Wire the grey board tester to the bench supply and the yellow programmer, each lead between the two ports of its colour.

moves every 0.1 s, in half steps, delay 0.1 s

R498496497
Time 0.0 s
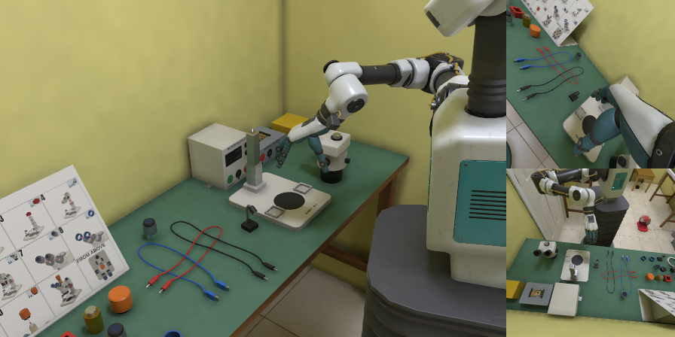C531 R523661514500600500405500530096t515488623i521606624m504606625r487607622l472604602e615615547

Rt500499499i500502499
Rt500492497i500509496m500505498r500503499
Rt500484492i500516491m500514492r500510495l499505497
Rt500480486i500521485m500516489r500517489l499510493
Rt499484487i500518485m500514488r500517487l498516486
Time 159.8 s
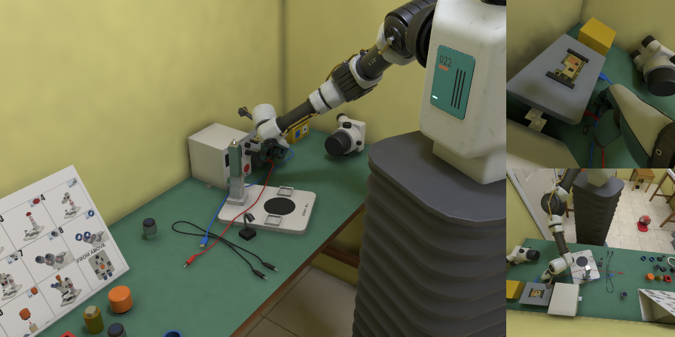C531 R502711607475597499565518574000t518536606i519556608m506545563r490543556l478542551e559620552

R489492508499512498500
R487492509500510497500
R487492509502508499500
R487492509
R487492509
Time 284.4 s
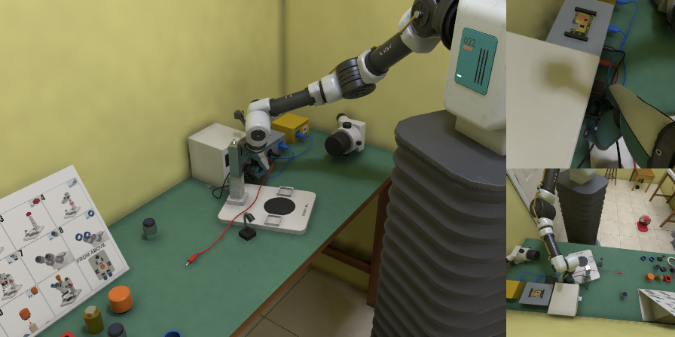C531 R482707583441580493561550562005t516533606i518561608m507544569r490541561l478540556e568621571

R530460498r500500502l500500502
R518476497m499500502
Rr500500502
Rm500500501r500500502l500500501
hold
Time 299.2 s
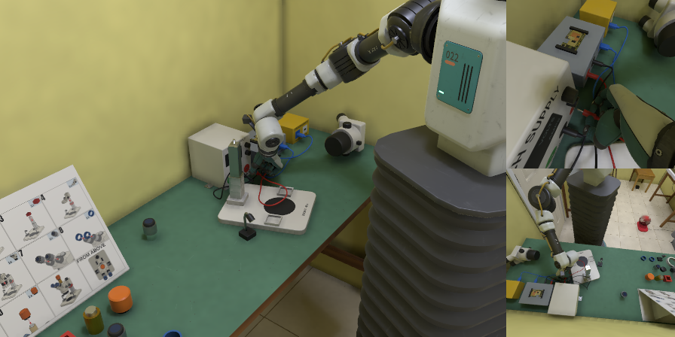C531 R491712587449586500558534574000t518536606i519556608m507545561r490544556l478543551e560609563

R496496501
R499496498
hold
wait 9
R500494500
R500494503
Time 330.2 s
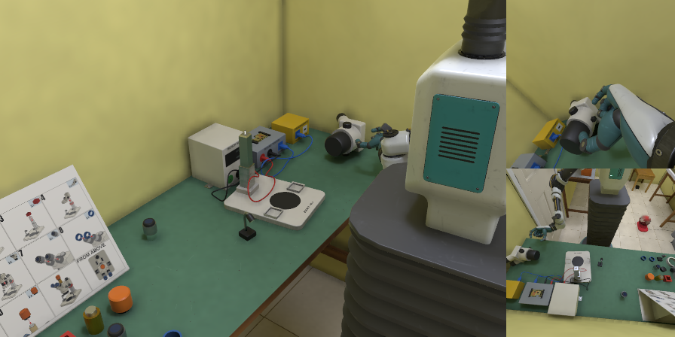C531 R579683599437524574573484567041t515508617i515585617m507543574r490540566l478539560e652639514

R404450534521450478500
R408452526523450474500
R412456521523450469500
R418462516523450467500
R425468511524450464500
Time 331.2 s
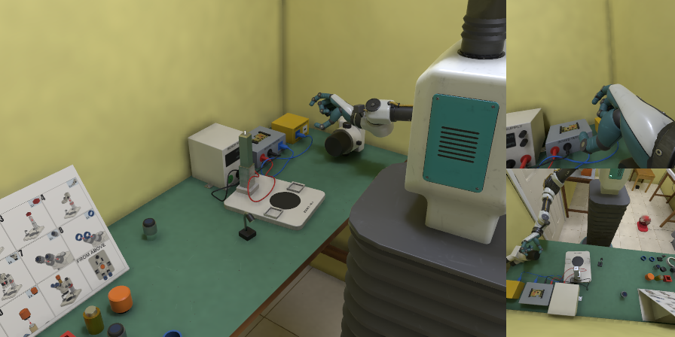C531 R539668608417553517477439576041t515508617i515585617m507543574r490540566l478539560e641633530

R494502509518468453500
R502502510515470452500
R514504512515472452500
R526504516513476452500
R535504519511480453500
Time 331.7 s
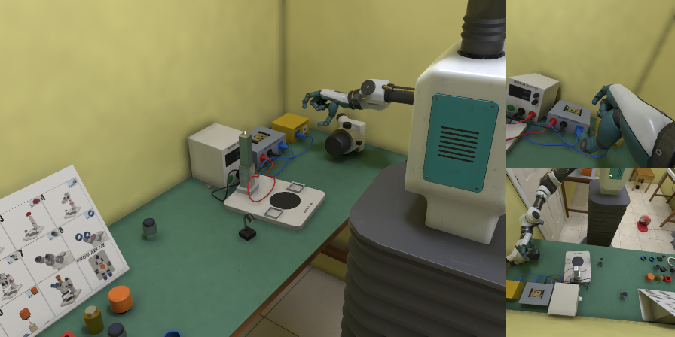C531 R540671611439578508438446557041t515508617i515585617m507543574r490540566l478539560e637630535

R543502519508482455500
R547500518507484458500
R550496519506486459500
R549494517504490463500
R550492516503492466500
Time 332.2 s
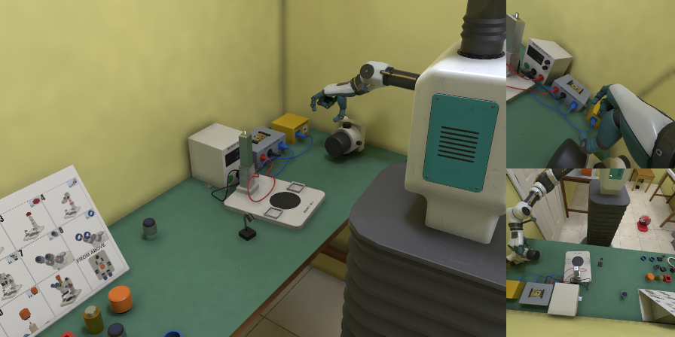C531 R553673617474596508413473541041t515508617i515585617m507543574r490540566l478539560e634624540

R548492513503494469500
R544490511500494473500
R540490508500496476500
R535490507499498481500
R530490504500498486500
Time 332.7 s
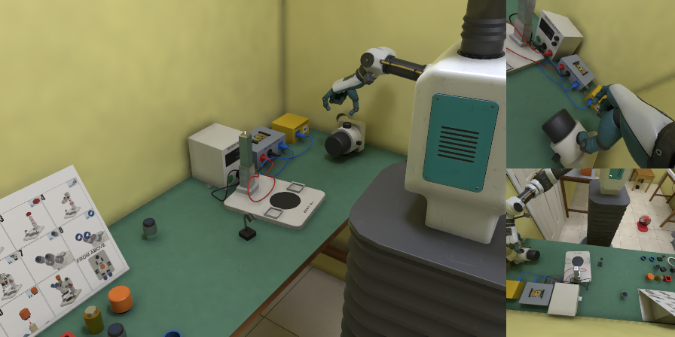C531 R566671621498600508407495536041t515508617i515585617m507543574r490540566l478539560e633621542

R521490502499498488500
R512492499
R505496497500500497500
hold
R500496497
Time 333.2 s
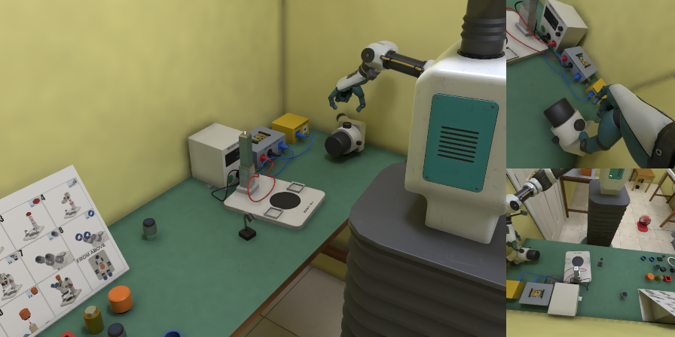C531 R570671621504600508406501535041t515508617i515585617m507543574r490540566l478539560e633620543

hold
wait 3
R501496494
hold
hold
hold
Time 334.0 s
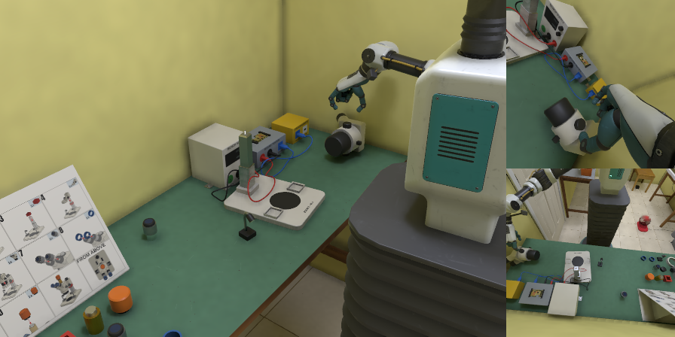C531 R570670621504600508406501535041t515508617i515585617m507543574r490540566l478539560e633620543

R502502499
R501508502
R501518504498498501500
R502522506498498504500
R503520505498498504500
R502514503
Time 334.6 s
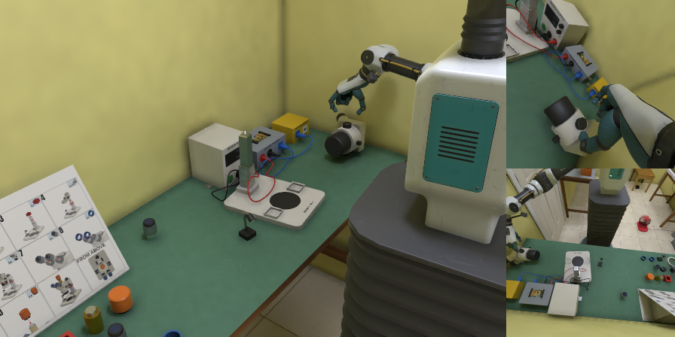C531 R570675623502600507406500534041t515508617i515585617m507543574r490540566l478539560e630623542

R501504502
hold
hold
hold
Rt500499500i500502500m499500501
Rt501490503i501513500m499505512r500500504l501500501
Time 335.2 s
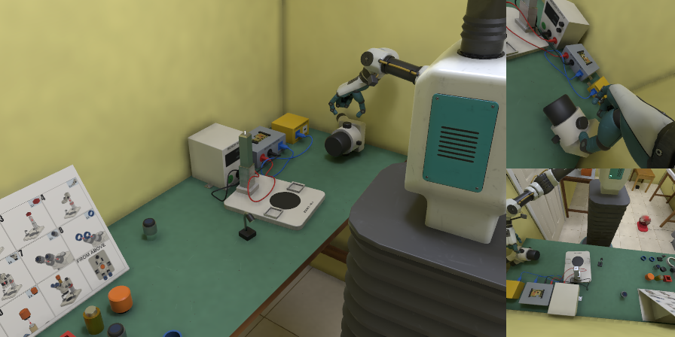C531 R571676624502600506406500534042t515508617i515586617m506543574r490540566l478539560e628624542

Rt501472502i503529497m498525534r498510529l501500515
Rt500464494i505534492m498564537r496544547l496521540
Rt499469487i505529489m499577519r494580534l492563538
Rm500555500r497572510l489582506
Rt500493493m500526493r502540493l494561483
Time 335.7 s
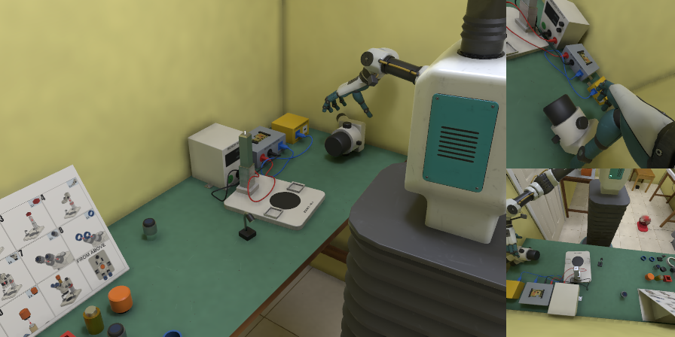C531 R571676624502600506406500534096t515468611i520626609m504614614r485601616l472581606e628624542

Rm500510495r503518491l499527481
Rt500499499m500505498r502510494l501508492
R500502497t500504505i500495505m500496504r501499503l503496504
R502510499t500504505m500496505r500497504
R502524499500500503500t500505504m500495504r500495504l501497503
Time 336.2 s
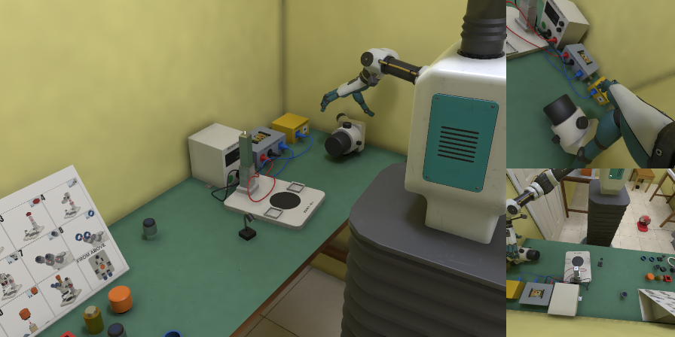C531 R571677624502600506406500534096t515466609i521627609m504627611r488627608l471621588e628624542

R504538502500502503500t500504503i500498502m500498501r500497502l500499502
R504548502t500507504i500496502m500497501
R504554502498502501500t500501500i500497502m500498502
R504552502t500503501i500496502m500498501
R504552502497502502500t500514507i500491505m500495502
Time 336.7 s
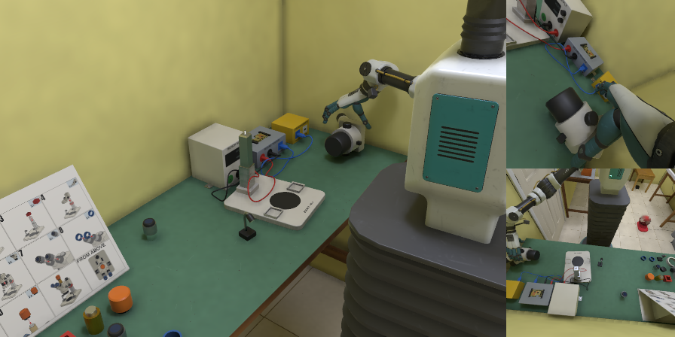C531 R572689625500600505406499535096t515472613i521622613m504623615r488623611l471619590e623628541

R503544500t500500501i500501500m500499500
R502532499t500506503i500497502m500497502
R502516499t500492496i500505498m500502500
R500504497t500494496
hold
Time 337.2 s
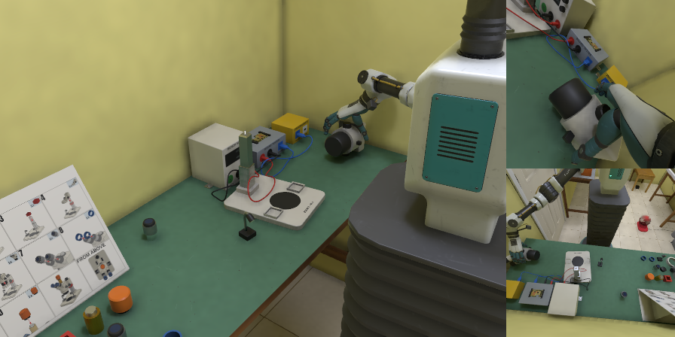C531 R572698626500600504407498536096t515476616i521620615m504621616r488623611l471619591e614630542

R501494494501500502500
hold
hold
R500496497
R500498497
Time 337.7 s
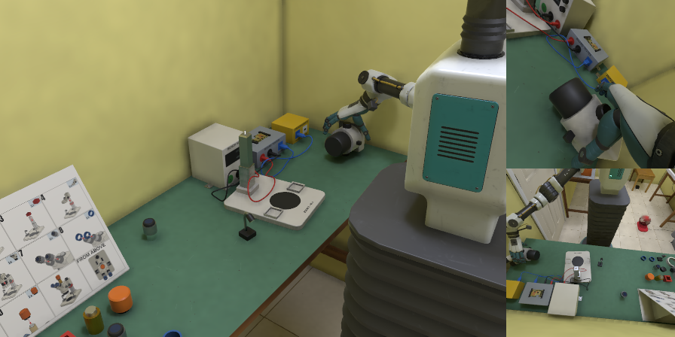C531 R572698626499600504407498536096t514472614i521622614m504622615r488623611l471619591e614630542

R499502496
R499504496
R499504496
R499504496
R501504494
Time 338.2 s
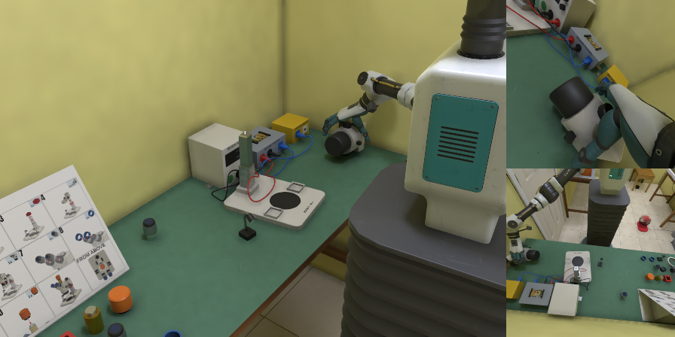C531 R572700626499600504407498536096t514472614i521622614m504622615r488623611l471619591e611630542

R501504494
R501502494
hold
hold
Rl501500500
hold
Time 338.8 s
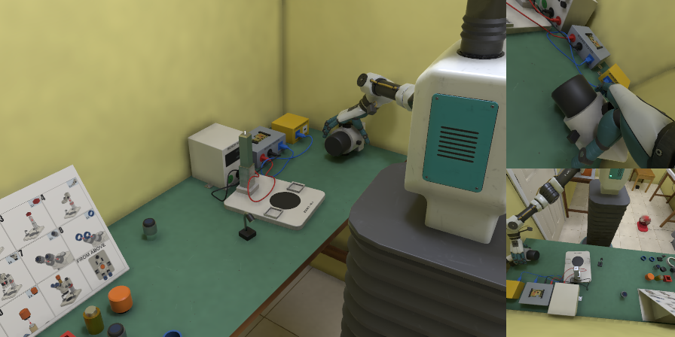C531 R572702626499600504407498536096t514472614i521622614m504622615r488623611l471619590e610630543

hold
hold
hold
R503494493
hold
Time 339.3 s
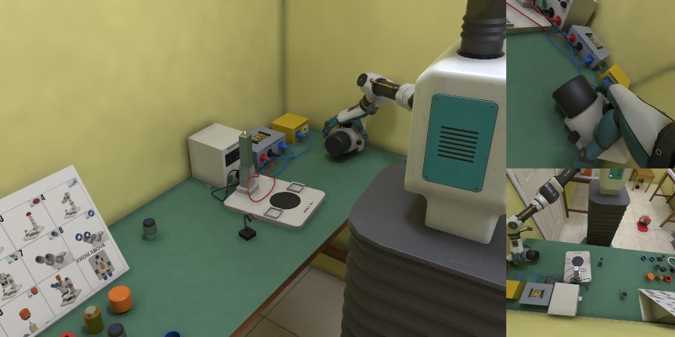C531 R572702626499600504407498536096t514472614i521622614m504622615r488623611l471619590e610630543

hold
hold
hold
hold
Rt501503503i500493505m500495504r500496504l500495504
Rt501505503
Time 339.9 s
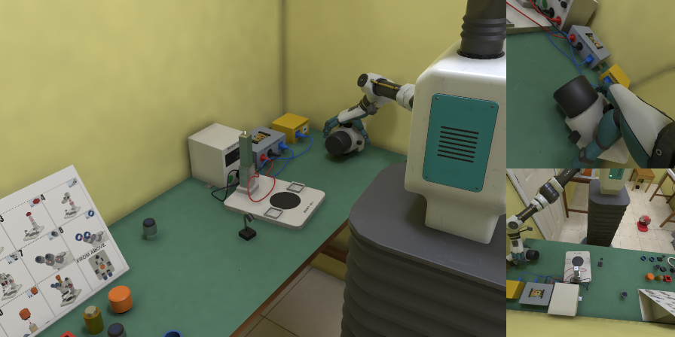C531 R572702626499600504407498536096t514472614i521622615m504622616r488623611l471619591e611630542

Ri500492505m500495504r500495504l500496504
Ri500492504m500494503r500493504l500497503
Rt500501501i500493504m500494503r500493504l501500500
Rt500502501i500494503m500495503r500494503l500501499
Rt500504502i501500500m500496503r500495503
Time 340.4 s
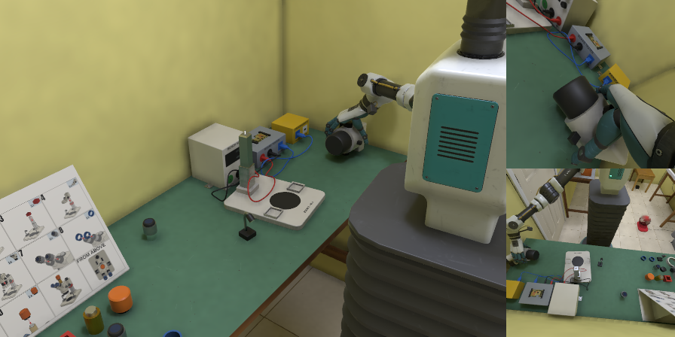C531 R572702626499600504407497536096t515478617i521611622m504612622r488613618l472613596e611630542

Rt500504502m500495502r500495503
Rt500504502i500501499m500495502r500495502
Rt500504503m500495501r500494501
Rt500504502m500496500r500495500
Rt500504502m500494500r500495500
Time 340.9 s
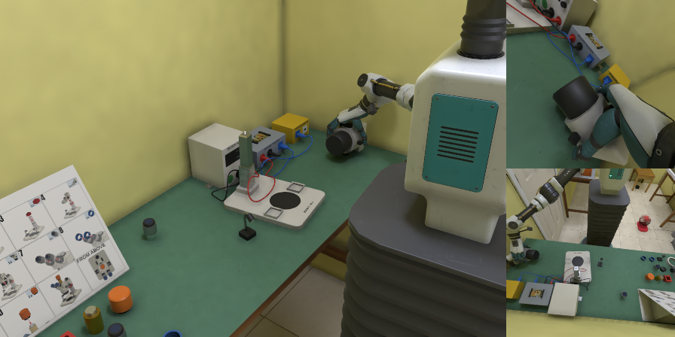C531 R572702626499600504407498536096t515483620i521611621m504605625r488605621l472615595e611630542

Rt500504502m500494500r500495500
Rm500494501r500494500
Rt500504502m500494501r500494500
Rt500501500m500495500r500494500
Rt500510503i500495502m500498500r500503500
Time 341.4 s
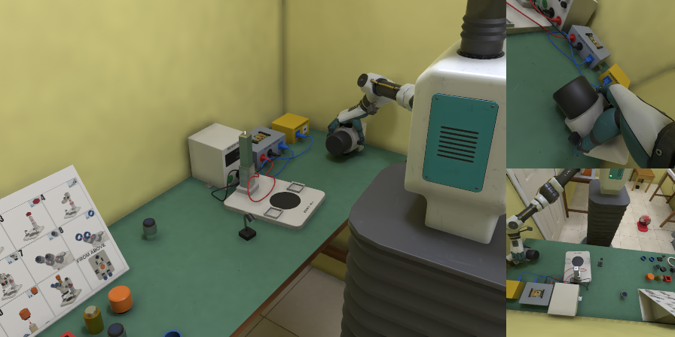C531 R572702626499600504407498536096t515487623i521611621m504597626r488596621l472615595e611630542

Rt501534505i500484505m500492500l500499501
Rt502556500i499474505m500485499l500498502
Rt502559496i499470504m500481498l500497502
Rt501556495i500469505m501476498r500498500l500496503
hold
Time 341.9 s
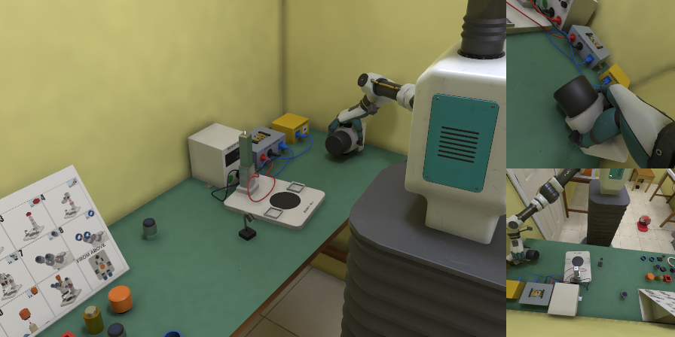C531 R572702626499600504407498536090t517497625i520606623m504598626r488598621l473612597e611630542

Rt500555494m501476497l499496503
Ri501469505
hold
hold
Rt499556495l497498502
hold
hold
Rt498557495m501477498l498499501
hold
Ri502469505l497500500
Rl497495504
Rl497500500
hold
Rt498557495l497495504
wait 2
R500494493
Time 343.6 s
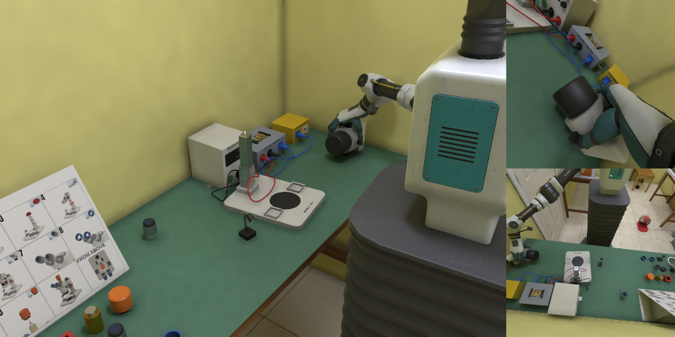C531 R572701626499600505407497536091t516495625i520606623m504596626r488597621l473609599e611630542

R498492490t497558495i503470505l496498501
R496488488
R494486487l496500500
R494482487t501557495i502470504l496502499
R492480489
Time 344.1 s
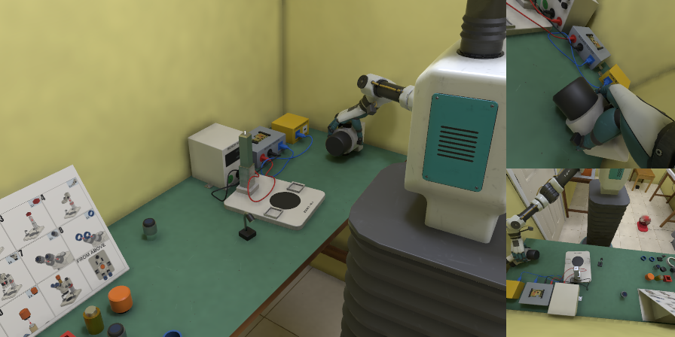C531 R571701624499600504407498536091t512495625i520605623m504597626r488597621l473609599e615632541

R495478489t503557495l495502499
R496478491
Rt504557495l496502499
Ri501472504l498502498
R500480497
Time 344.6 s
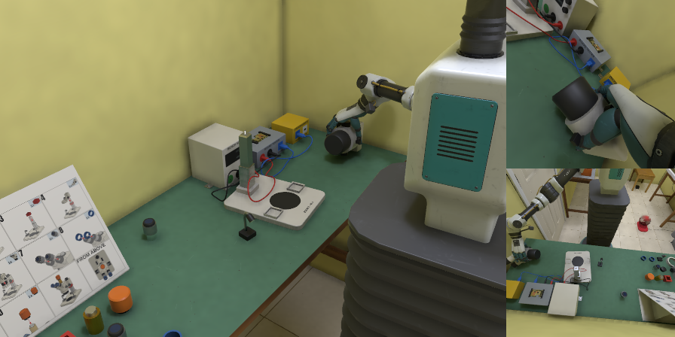C531 R570700623499600503407498536090t513495625i521604623m505597626r488597621l470613596e617632540

Rt504557495l498495504
hold
hold
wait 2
R500488497
Rt503558495m499477497l499500500
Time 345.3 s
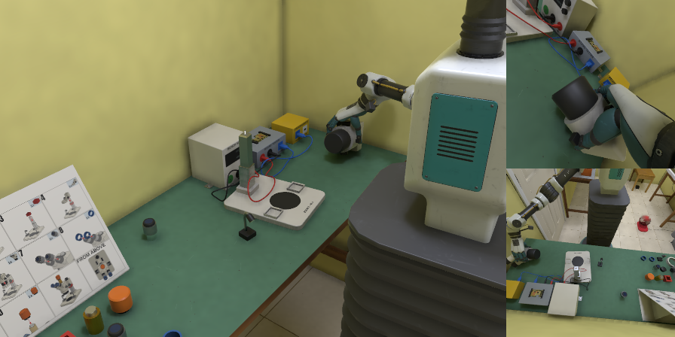C531 R570699623499600503407498536090t514495625i522604623m505597626r488597621l471609599e617632540

hold
R501488494502500499500
hold
hold
R500484493504500499500
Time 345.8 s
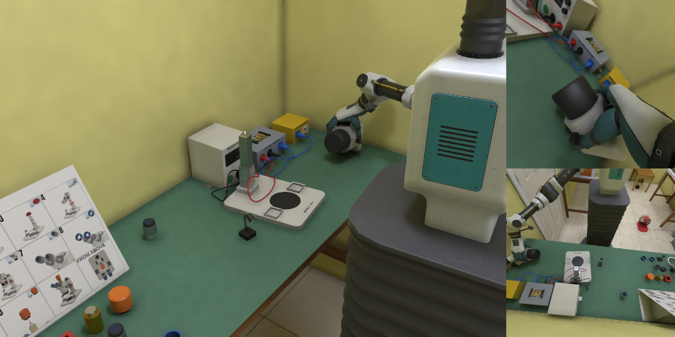C531 R570699623499600503407498536090t515495625i522604623m505597626r488597621l471610599e617632540

R495482486507498495500t504558495i500471504l499501500
R492478474511496492500
R487476465515494490500
R487476458519492489500m499477498l500505496
R486478459522490487500
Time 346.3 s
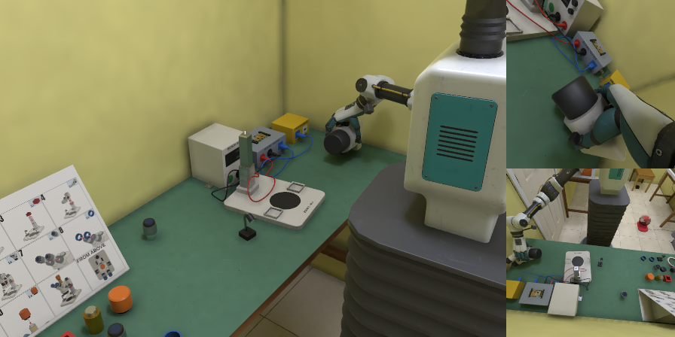C531 R569697620504599510406501534090t516495625i522604623m505597626r488597621l471610598e624634537

R488482459524490486500i499472504l501498502
R491484463524490486500l501498502
R492488464525490487500
R493488466525488487500t501557494l500499501
R495490465525488487500l500493505
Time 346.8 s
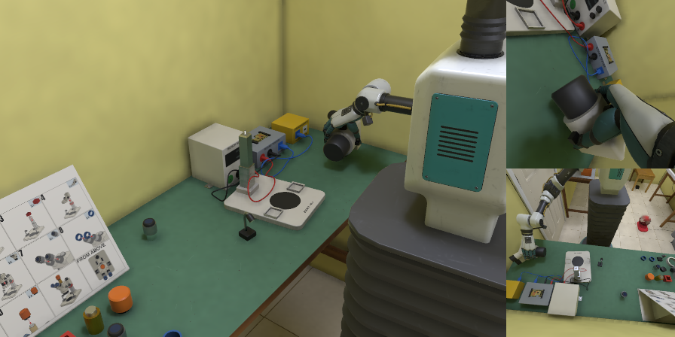C531 R567695611515594532404506525090t517496625i522604623m505597626r488597621l472611597e635638529

R496490466526490489500
R495492465528490488500
R494490467528490488500t499557494i500471504m500476497
R494490467526490489500
R495490469526490489500
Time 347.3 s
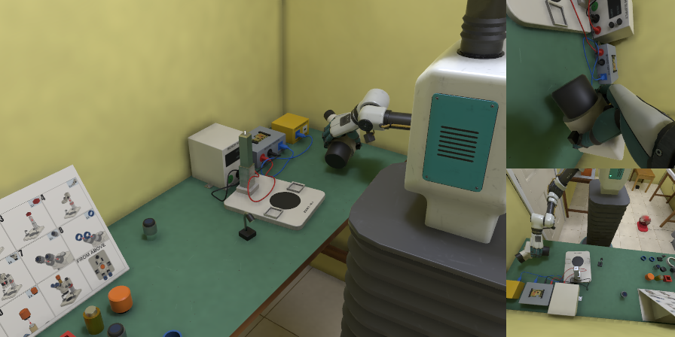C531 R566695605520584551402511519090t518496625i522605623m505597626r488597621l473605602e638642523

R496490471526490489500t498557494i499470504m499475497l499500500
R495488472528490490500
R495486472528490490500
R495486472528490490500
R496486471528490490500
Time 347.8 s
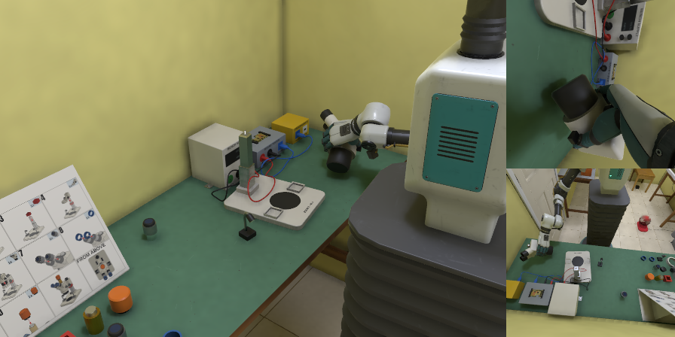C531 R565693598521567572402517513090t518496625i522605623m505597626r488597621l473605602e640649512

R498488472529490492500
R497488475529490492500t497557494m500475497l500502499
R497490475529490492500
R497490475529490492500
R498490477529490492500
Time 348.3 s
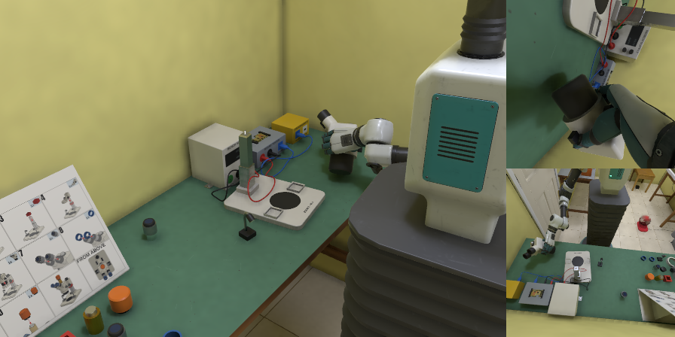C531 R564692594519549585403520510089t517496625i522604623m505597626r488597621l474606601e641653504

R497492478530490494500t496557494l499501499
R498492480530492494500
R498496480530492494500l498502499
R496496481530494494500i499470504l498503498
R495498482530496494500
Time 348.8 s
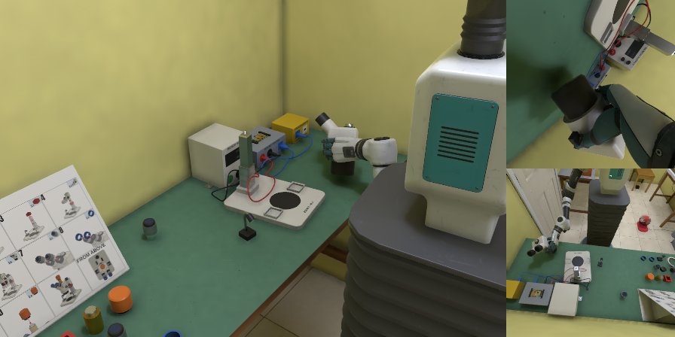C531 R564691589514526596403524508089t516496625i522604623m505597626r488597621l474607600e643655497

R497500482530498494500i499471504l499498501
R497500485530498494500
R498500487530498494500
R498500490528498495500
R496500491527498496500
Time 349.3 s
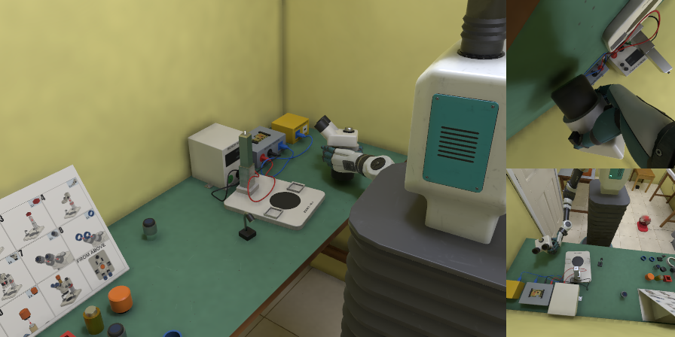C531 R563692586513501599404526512090t516496625i522604623m505597626r488597621l474606601e642656495

R495498493520498498500
R498496494513498498500
hold
Ri499470504l497503499
hold
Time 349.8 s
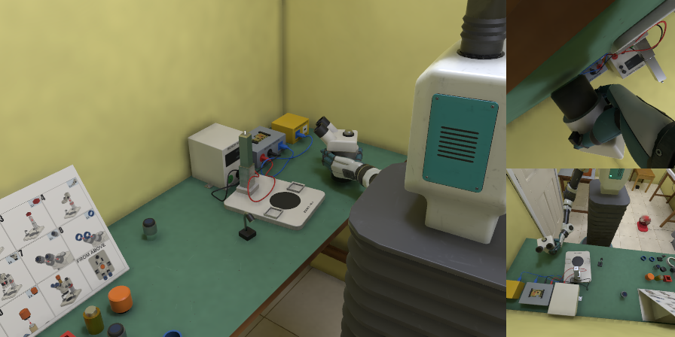C531 R563693584511486598405526515090t516496625i522604623m505597626r488597621l474606601e640657495

hold
R499494498l497503498
hold
R499494498500502500500l498503498
R499494498500506500500l498503498
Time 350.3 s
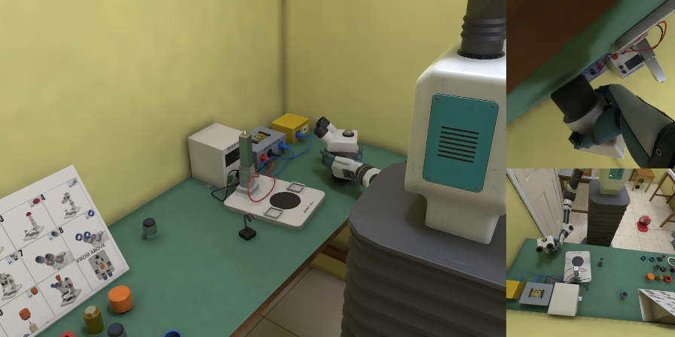C531 R563693584511486598405527515089t516496625i523604623m505597626r488597621l473610598e640657495

R499496498501510502500
R497500500501510502500t498556494i499471504l499503498
R497500500500508500500
R499498498500504500500
R500498497
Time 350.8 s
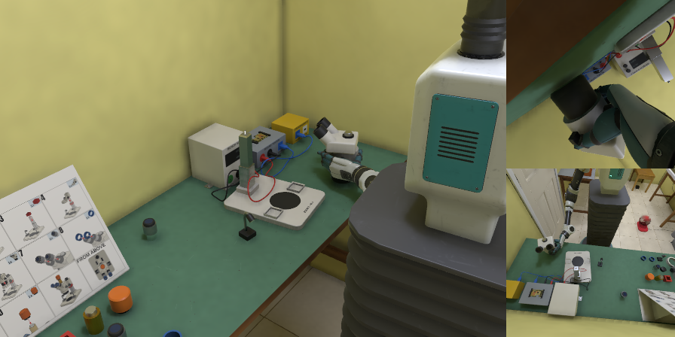C531 R563694584518486597406527521089t516496625i523604623m505597626r488597621l472614595e636659493

R499498498
R499498498
R499500498t499556495i498472504m499476498l499500500
R500502500
R500502500
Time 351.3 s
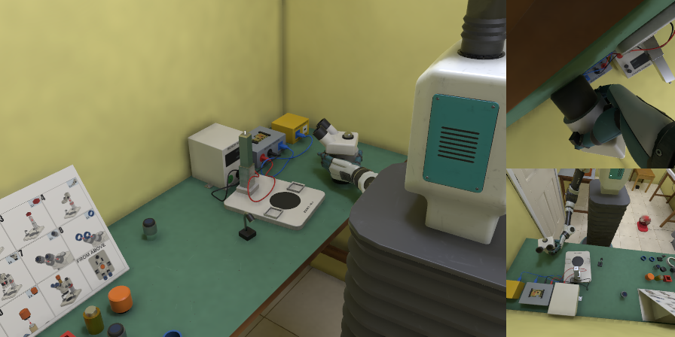C531 R563695584518485597406526521090t514496625i522604623m505597627r488597621l472614595e635659493

R500494500l500499501
hold
Rt502555495l499498501
hold
hold
